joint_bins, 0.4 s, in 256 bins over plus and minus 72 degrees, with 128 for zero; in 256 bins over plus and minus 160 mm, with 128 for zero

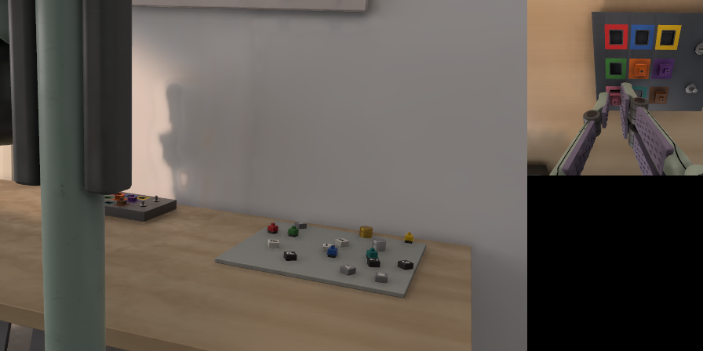R joints -63 101 102 71 76 82 -3, 776 301 771, -1 0 -100, -3 -100 0, 14. Torso joints 581. Base. Camera -241 -390 1027, 94 30 -18, 32 -95 6

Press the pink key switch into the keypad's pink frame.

128 128 128 128 128 128 128 0 128 128 128 128
